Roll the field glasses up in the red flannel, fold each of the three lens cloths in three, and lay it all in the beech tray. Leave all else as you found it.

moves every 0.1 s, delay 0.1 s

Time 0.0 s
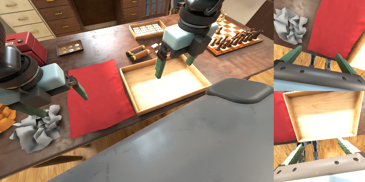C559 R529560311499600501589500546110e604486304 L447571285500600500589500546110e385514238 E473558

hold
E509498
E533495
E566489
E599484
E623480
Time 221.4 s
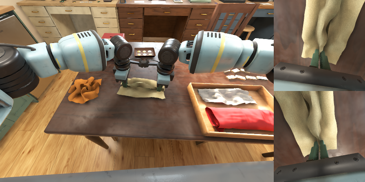C552 R531604339500600502516498599007e595534299 L485603345500600502484502401007e424538298 E497552

L500500500498500500495
hold
hold
hold
hold
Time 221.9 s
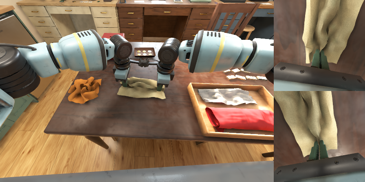C552 R531604339500600500516500599006e594534299 L485603345500600500484500401002e425538298 E497552

hold
R500498500 L500498500
R500495500e501494499 L500495500
R500491500500500500495 L500492501
R500490500 L500491500
R500490500 L500491500
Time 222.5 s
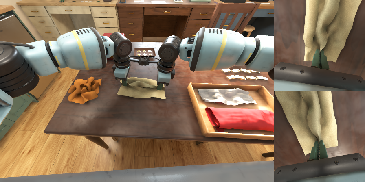C552 R531601339500600500515500599002e594532299 L485600345500600500484500401002e425537298 E497552

R501490500 L500491500
R501491500 L500492500
R500493500 L500493500
hold
R500499500
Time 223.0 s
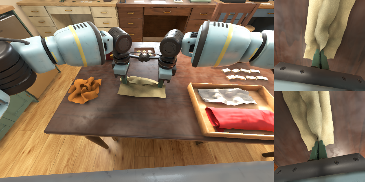C552 R531597339500600500516500599002e595530299 L485596345500600500484500401002e424535298 E497552

L500500500
hold
R500499500 L500499500
R501494500501500500500 L500494500501500500500e500493500
R501488500502499500500 L501488499502499500500
R502480499503499500500 L502480498503499500500
R502474498503499500500 L502474498503499500500
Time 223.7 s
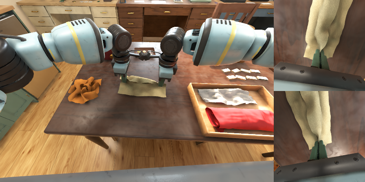C552 R531594339500600502515498599002e596528298 L485593345500600502485502401002e424531297 E497552

R503472498503499500500e506483494 L503472498503498500500
R504474498504498499500 L504474497504498500500
R507477496504498499500 L506477494504498500500e498484498
R509478494504498500500 L509478493504498499500e500483497
R512480492504498500500 L512480490504499499500
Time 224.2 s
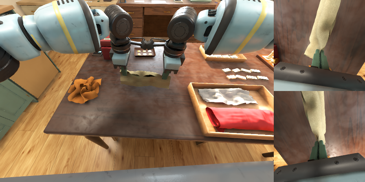C552 R533580337501600508512492599002e599521295 L487580343500600508488508401002e423524296 E497552

R514482491504498499500 L514482488505499500500
R516486491504498499500 L515485487505498500500
R517490490505498500500 L516490487504498499500
R518494489505498500500 L518494486504498499500
R519496489504498499500 L519497484504498499500
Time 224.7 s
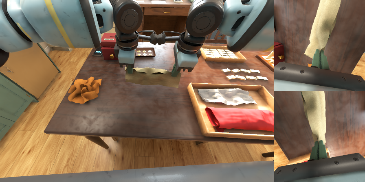C552 R541572333501599517508483598002e609517289 L495571337501599517491517402002e424518295 E497552

R520498488503499499500 L519498483504499500500
R519499488503499499500 L519499484503499500500e512491499
R516500490502499500500 L516499487502499499500e510492499
R511500493502499500500 L511499491502499499500e507497500
R505500497 L505500496
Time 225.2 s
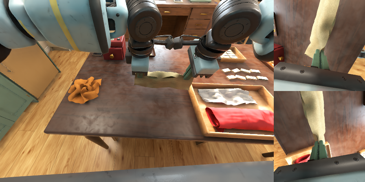C552 R551571326501597523506477597002e619518281 L504570328501597523494523403002e429515295 E497552

hold
hold
R500500500
hold
hold
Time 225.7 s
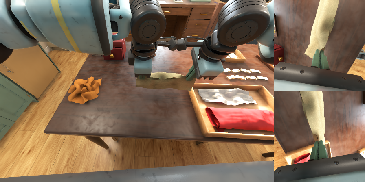C552 R552571326501597524505476597002e621518279 L506570327502597524494524403002e430515295 E497552

hold
hold
hold
hold
hold
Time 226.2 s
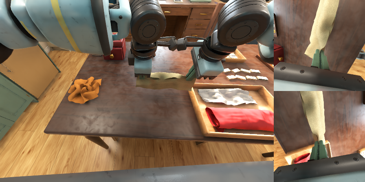C552 R552571326501597524505476597002e621518279 L506570327502597524494524403002e430515295 E497552

B500499500
B500495500
B500491500
B500487500
B500484500
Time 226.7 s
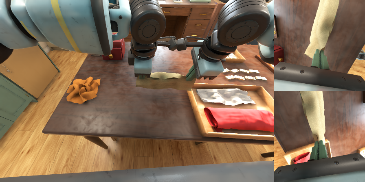C552 R552571325501597524505476597002e620518279 L506570327502597524494524403002e429515295 E497552

B500481500
B500477500
B500474500
B500471500
B500469500
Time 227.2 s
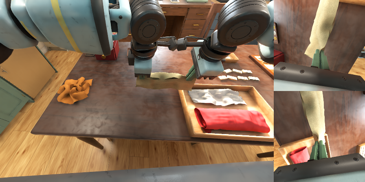C552 R552571325501597524505476597002e619518279 L506570327502597524494524403002e428515295 E497552

B500467500
B500465500
B500463500
B500462500
B500462500
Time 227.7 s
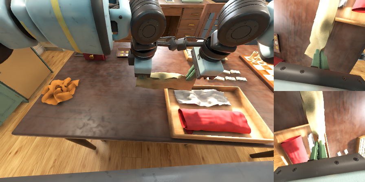C552 R552571326501597524505476597002e619518279 L506570327502597524494524403002e428515295 E497552

B500462500
B500462500
B500462500
B500463499
B500464499
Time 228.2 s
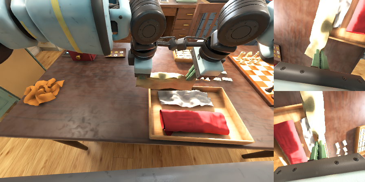C552 R552571326501597524505476597002e619518279 L506570327502597524494524403002e428515295 E497552

B500466500
B500468500
B500470500
B500473500
B500476500
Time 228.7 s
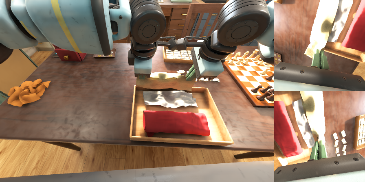C552 R552571326501597524505476597002e621518279 L506570327501597524494524403002e430515295 E497552

B500479500
B500483500
B500486500
B500490500
B500494500
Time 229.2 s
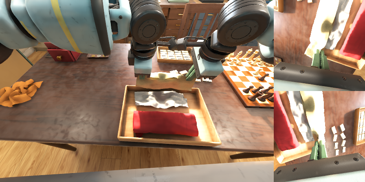C552 R552571326501597524505476597002e620518279 L506570327501597524494524403002e429515295 E497552

hold
hold
hold
hold
hold
R500502501502500500500 L500501501502500500500
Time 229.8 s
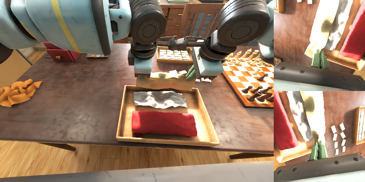C552 R552571325501597524505476597002e621518279 L506570327502597524494524403002e430515295 E497552

R500503502505500500500 L500503502505500500500
R500506503509500500500 L500506503509500499500
R500508504512500499500 L501508504512500499500
R500510504513500499500 L501510504513500500500
R500512504514500499500 L501511504514500500500
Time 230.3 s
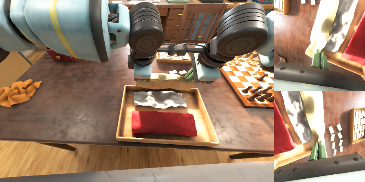C552 R552573327502594535505465593002e622520278 L506573329502593536495536407002e429515295 E497552

R500513503513500499500 L501511504514500499500
R500511503512500500500 L500511503512500499500
R500512502510500500500 L499512502510500500500
R500513501509500500500 L500513501509500500500e504502501
R500513500508500500500 L500513500507500500500e504502501
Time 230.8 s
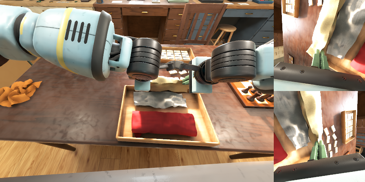C552 R552580329503583556505444583002e624525278 L506579330503583556495556417002e429516295 E497552

R500512500506500500500 L500512500506500500500e504505502
R500511498504500500500 L501512498504500500500e503506502
R500511497e499504501 L500512497e501507502
R500511495 L500511495501500500500e502504501
R499509494 L499509494e501503501
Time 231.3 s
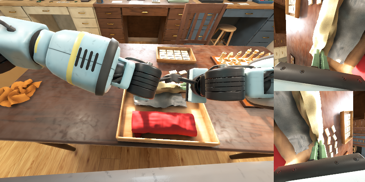C552 R552586328503577564505436577002e624529278 L506586330503577563495564423002e431519296 E497552

R500509492 L500508492
R500506492 L500506493
R500507491499500499500 L499507491498500500500
R499506491498500499500 L499505491497500500500
R499505491497500500500 L499505491497500500500
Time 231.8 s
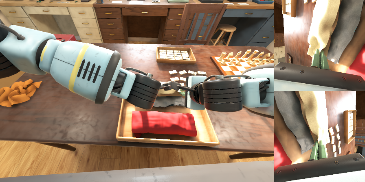C552 R552591324504577563505437577002e624531279 L506590326503577563495563423002e432521297 E497552

R500505491496500501500 L500505491497500500500
R500506491496500501500 L500506491496500500500
R499507492495500500500 L500508491495500500500
R499508493494500500500 L499508492494500500500
R500508493494500500500 L499507494494500500500
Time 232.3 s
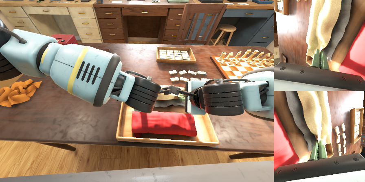C552 R552594319503582558505442582002e624532279 L505593321503582558495558418002e431523297 E497552

R500507494494500500500 L500507495494500500500
R500506495494500500500 L500507495494500501500
R500506496494500500500 L500506496494500501500
R500506497495500501500 L500506496494500500500
R499504498496500501500 L500505497496500500500
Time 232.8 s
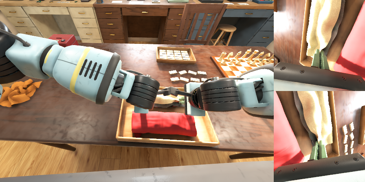C552 R552598316503588548505452588002e624533279 L505597318502588548495548412002e431525298 E497552

R500503498497500500500 L500503499498500500500e500499500
hold
L500500500499500500500
hold
hold
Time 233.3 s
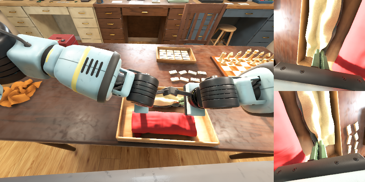C552 R552599315502590544505456590002e624533279 L505598317502590544495544410002e431525298 E497552

R500501500 L500501499
R500502499 L500502499
R499502498 L500503498501500500500
R499502498501500500510e499499501 L500502498501500500510
R500501499e501496500
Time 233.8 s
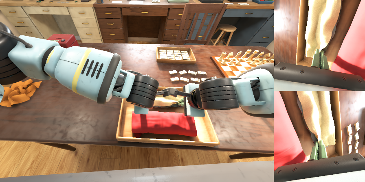C552 R551600315503590544505456590003e624533279 L505599317502590544495544411002e431526298 E497552

R500500499501499500510e499497500 L500500499501500500515
R500499498e501499499 L499499498
R500497498500500500500e501500499 L500497498
R500495497499501500500 L500495498499500500500
R500493497498500500500 L500492497497500500500
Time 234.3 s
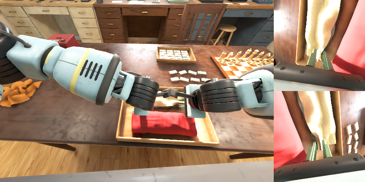C552 R551599314502589545505455589019e624532279 L505598316502589545495545411019e431525298 E497552

R500489498496500500500 L499489497495500500500
R500487498493500500500 L500487498494500500500
R500485498492500500500 L500486498492500501500
R500485499491500500500 L500484499491500501503
R501484500489500501500 L498483500490500500500
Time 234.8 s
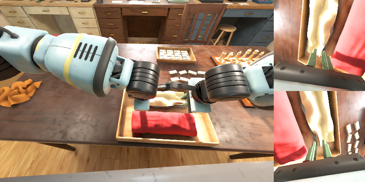C552 R551592313502594535505465593019e624528278 L505592314502594535494535406019e429523297 E497552

R502483502489500501503 L495483502488500500500
R505482503489500500500 L492483504488500501500
R507481504489500500500 L490482505489500501500e494495498
R508481505489500501500 L488482505489500501500e491493497
R508482506490500501500 L487482506490500500500
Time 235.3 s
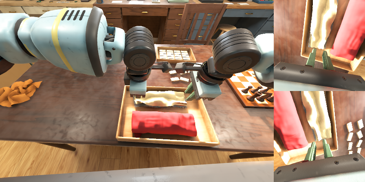C552 R554583314501599515505485599022e624524277 L501582316501599515494515401022e426521296 E497552

R508485505491500500500 L487485506491500500500
R507487504493500500503 L489486506493500501503
R505490503495500500500 L492491504495500501500
R504494503497500500500 L495494503497500500500
R502497502 L497497502498500500500
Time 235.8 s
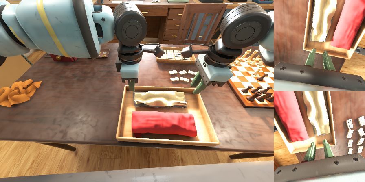C552 R557575316500600500505500600025e624522277 L495575319500600501494501400025e422519295 E497552

Re500497499
hold
hold
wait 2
B500501500
B500503500
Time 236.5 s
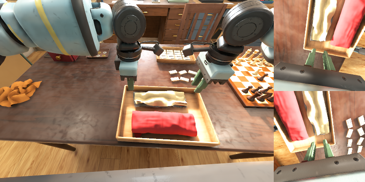C552 R558575316500600500505500600025e624521277 L495574319500600500494500400025e422519295 E497552

B500506500
B500509500
B500511500
B500514500
B500517500
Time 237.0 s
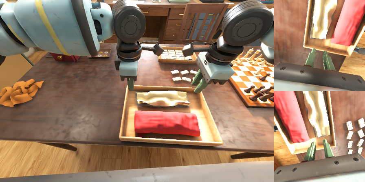C552 R558575316500600500505500600025e623521277 L495574319500600500494500400025e421519295 E497552

B500520500
B500522500
B500525501
B500527501
B500529500
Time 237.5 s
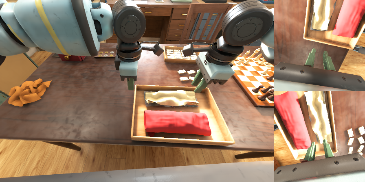C552 R558575316500600500505500600025e624521277 L495574319500600500494500400025e422519295 E497552

B500531500
B500533500
B500534500
B500536500
B500537501
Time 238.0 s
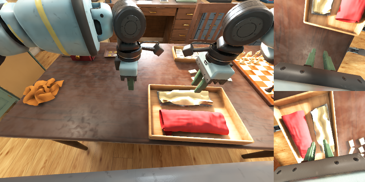C552 R558575316500600500505500600025e624521277 L495574319500600500494500400025e422519295 E497552

B500538501
B500539500
B500539500
B500540500
B500540500
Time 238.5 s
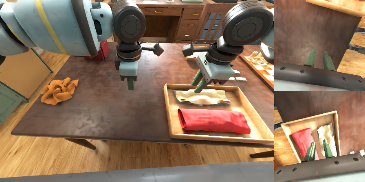C552 R558575316500600500505500600025e624521277 L495574319500600500494500400025e422519295 E497552

B500539500
B500539501
B500539501
B500538500
B500537500
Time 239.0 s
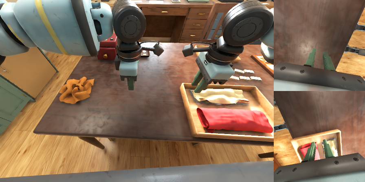C552 R558575316500600500505500600025e624521277 L495574319500600500494500400025e422519295 E497552

B500536500
B500534500
B500533500
B500531501
B500529501
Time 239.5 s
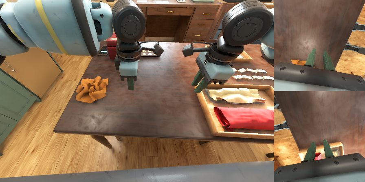C552 R558575316500600500505500600025e624521277 L495574319500600500494500400025e422519295 E497552

B500527500
B500525500
B500522500
B500519500
B500517500
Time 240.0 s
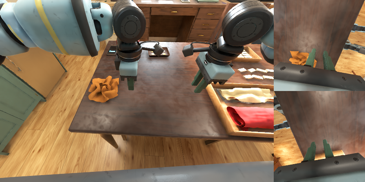C552 R558575316500600500505500600025e624521277 L495574319500600500494500400025e422519295 E497552

B500514500
B500511500
B500509500
B500506500
hold
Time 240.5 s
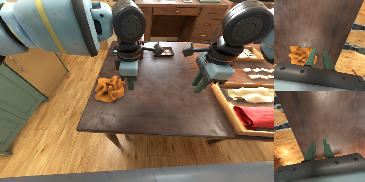C552 R558575316500600500505500600025e624521277 L495574319500600500494500400025e422519295 E497552

hold
hold
hold
hold
R497500502 L495500501
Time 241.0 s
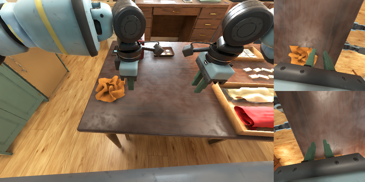C552 R558575316500600500505500600025e624521277 L495574319500600500494500400025e422519295 E497552

R493500504500499500500 L489501502
R486501507500498500500 L480501504500499500500
R481501511500498500500 L472501506
R475501514500497500500 L465502508500499500500
R471500516500497500500 L460503509e470502490
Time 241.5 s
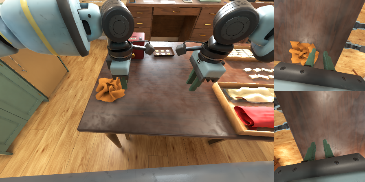C552 R552575319500600500503500600025e619520281 L487574321500600500495500400025e415520294 E497552

R467501518500496500500 L458503511500499500500e469501488
R465502519500496500500 L458502511500499500500e470502487
R463502520501495500500 L458502512500499500500
R463502521501495500500 L461503512500498501500
R463502521500495500500e461498517 L467503511
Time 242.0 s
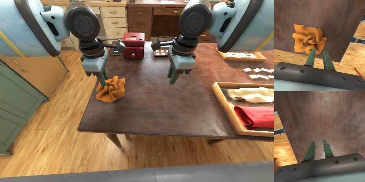C552 R535576329500600500496500600025e602520293 L465576327501600500496500400025e399522287 E497552

R463502520500495500500 L473503511500499500500
R465501518501495500500 L479503511500499500500
R467502517501495500500 L483503512500498500503
R468504516500495500500 L485503513
R468505516500495501500 L485504514500499500500
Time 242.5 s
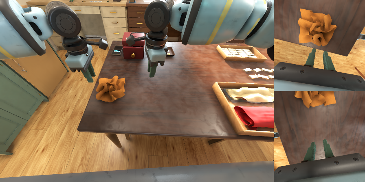C552 R514577341501600500485500599025e577521302 L451578334500600500500500400028e391525284 E497552

R467507517501495501500 L486504514500499500500e500500500
R466510517501495500500 L487505514
R466511516501496500500 L488504514500499500500
R467512515500497500500e457509498 L488505513500498501500
R470513515500497500500e456510496 L490504513
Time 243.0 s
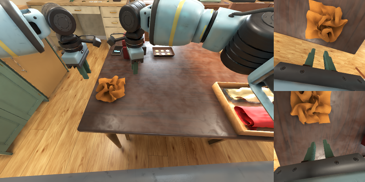C552 R497581349500600500477500597025e560525304 L444580341501600500501500400028e392526284 E497552

R473514513501497500500e460512494 L491504512501499500500
R479513509 L492503510
R485512507501499500500 L494502508500499500500
R490514504 L496502506
R494514503 L497501504500499500500
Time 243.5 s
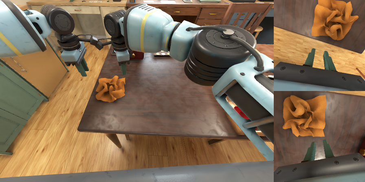C552 R484589355500600500473500596025e538533301 L439582347500600500504500400028e393527285 E497552

R497512502
R497508501 L500500501
R499505500
R500502500
hold
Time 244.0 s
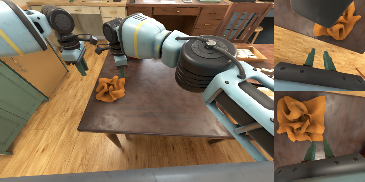C552 R482594355500600500473500596025e536535300 L439582348500600500504500400028e393528285 E497552

hold
R500502499
R499506498500499500503
R499510498500498500500
R499513498500498500500
R499513497
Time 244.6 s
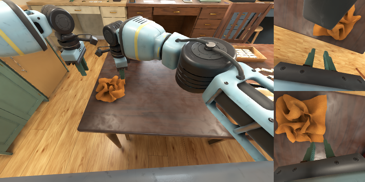C552 R482597355500600500471500596028e536537301 L439582348500600500504500400028e393528285 E497552

R499513497500499500500
R500511499500499500500
R500509500
R500508500
R500508500
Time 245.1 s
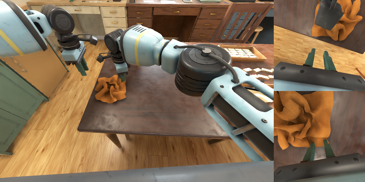C552 R482603354500600500470500595028e537540301 L439582348500600500504500400028e393528285 E497552

R500507500
R499505500
hold
hold
R500505500500500500497
